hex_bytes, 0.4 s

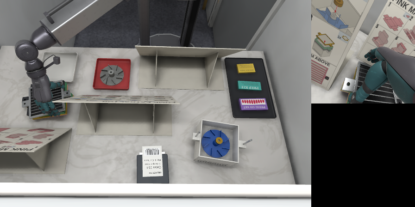R -381 811 362, 21 98 6, -2 6 -100, 93, tips 15 -15 119, 21 109 116, 4 110 120, -12 111 117, -29 106 95. Base. Camera 902, 2 92 40, 100 -3 0

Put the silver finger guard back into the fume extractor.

7E08068C97CF7CC807000800800800800800800800800800800800800800800800800800800
